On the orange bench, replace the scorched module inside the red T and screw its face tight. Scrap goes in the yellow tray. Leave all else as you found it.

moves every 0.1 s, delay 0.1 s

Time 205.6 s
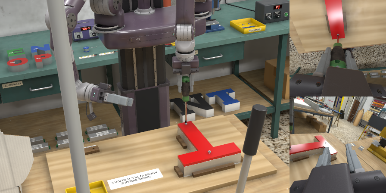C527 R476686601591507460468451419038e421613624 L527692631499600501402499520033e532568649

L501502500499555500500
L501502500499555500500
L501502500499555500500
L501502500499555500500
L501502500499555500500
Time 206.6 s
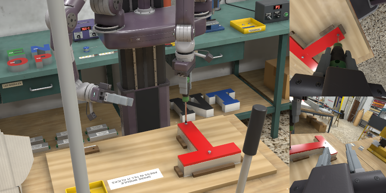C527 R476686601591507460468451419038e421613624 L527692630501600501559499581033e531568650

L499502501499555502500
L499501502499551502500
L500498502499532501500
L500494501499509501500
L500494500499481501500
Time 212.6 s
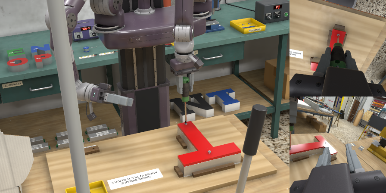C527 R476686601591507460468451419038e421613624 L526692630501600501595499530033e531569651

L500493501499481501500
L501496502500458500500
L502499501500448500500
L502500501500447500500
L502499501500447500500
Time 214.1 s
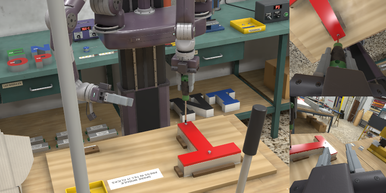C527 R476686601591507460468451419038e421613624 L527691630500600500401500517033e532567652

L500499502500447500500
L500499502500446500500
L500499502500446500500
L499499502500446500500
L499499502500446500500
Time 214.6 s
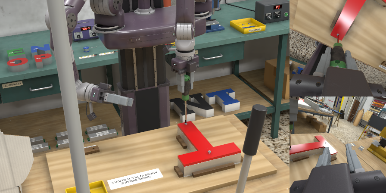C527 R476686601591507460468451419038e421613624 L527691631500600500425500433033e532567652

L500499501500447500500
L500499501500447499500
L500499501500446499500
L500500501499450500500
L500503501499468500500
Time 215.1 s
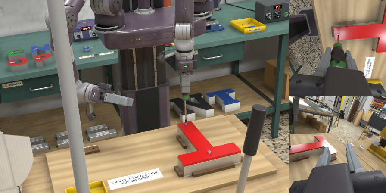C527 R476686601591507460468451419038e421613624 L526691631500600500515500401033e531567652

L501506501500488500500
L501505501
hold
hold
L501502502499522500500
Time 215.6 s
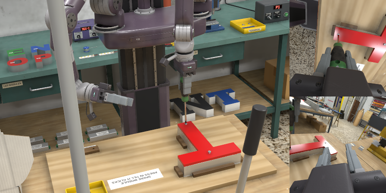C527 R476686601591507460468451419038e421613624 L526692631500600500534500406033e531569651

L502502502499545500500
L502502502499554501500
L502502501500555501500
L502502501499555500500
L502502501499555500500
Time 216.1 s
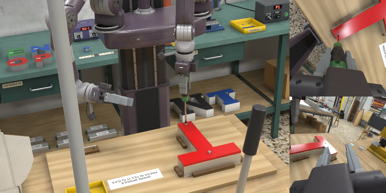C527 R476686601591507460468451419038e421613624 L526692631499600501455500411033e531569652

L502502500499555500500
L501502500499555500500
L501502500499555501500
L502502500499555501500
L502502500499555501500
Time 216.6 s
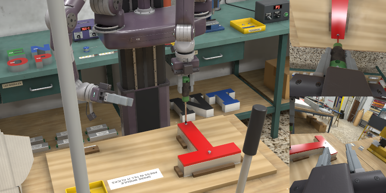C527 R476686601591507460468451419038e421613624 L527692631500600500401500490033e532569652

L501502500499555500500
L501502500499555500500
L501502500499555500500
L501502500499555500500
L501502500499555500500
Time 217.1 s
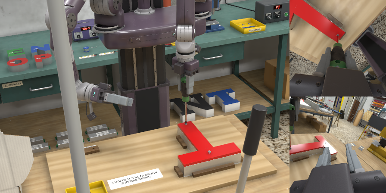C527 R476686601591507460468451419038e421613624 L527693630499600501438499578033e532569652

L500502499498555500500
L500502499498555500500
L500502499498555501500
L500502499498555501500
L499502499498555501500
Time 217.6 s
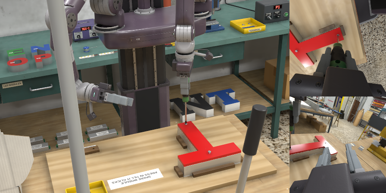C527 R476686601591507460468451419038e421613624 L527693630500600501541499591032e532569652

L499502500498555501500
L499502500499555502500
L499501501499551502500
L499497502499533502500
L499494502499509501500
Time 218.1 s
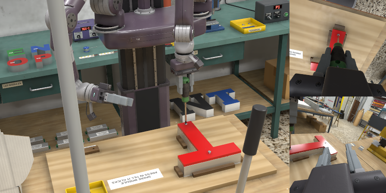C527 R476686601591507460468451419038e421613624 L526693630501600500595499530032e531569652

L500494501499481501500
L501497501500459500500
L502499501500448500500
L502499501500447500500
L502499502500447500500
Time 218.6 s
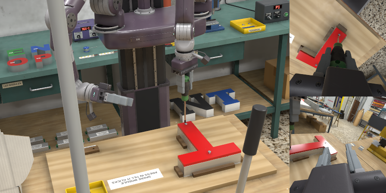C527 R476686601591507460468451419038e421613624 L526691630500600500556501583032e532568653

L502499502500447499500
L501499502500446499500
L501499502500446500500
L501499502500446500500
L502499502500446500500
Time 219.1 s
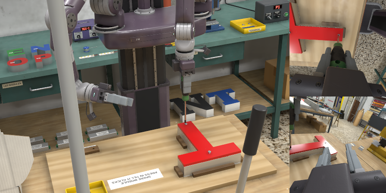C527 R476686601591507460468451419038e421613624 L527691630500600500471500596032e532568653

L501499502500446500500
L501499503500446500500
L500499503500447500500
L500499502500447500500
L500500502500446500500
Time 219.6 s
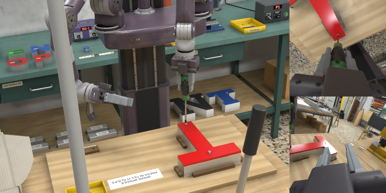C527 R476686601591507460468451419038e421613624 L527691631500600500404500527032e532568654

L500500502500446500500
L500499502500446500500
L500499502500446500500
L500499502500446500500
L500499502500447500500
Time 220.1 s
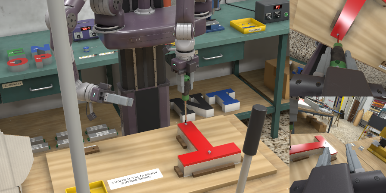C527 R476686601591507460468451419038e421613624 L527691631500600500425500433032e532568654

L499499502500447500500
L499499501500446499500
L500499501500446499500
L500500500499450500500
L500503501499468500500
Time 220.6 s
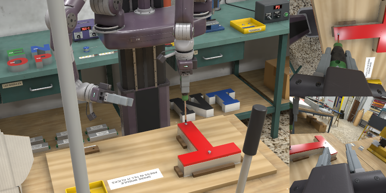C527 R476686601591507460468451419038e421613624 L526691631500600500515500401032e531568653

L501506501
L501505501
hold
hold
L501502502500522500500
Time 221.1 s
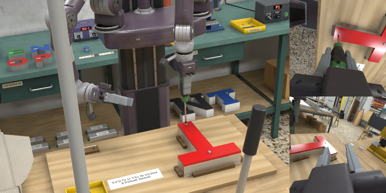C527 R476686601591507460468451419038e421613624 L526693631500600500533500406032e531569653

L502502502500544500500
L502502502499553501500
L502502501499555501500
L502502501499555500500
L502502500499555500500
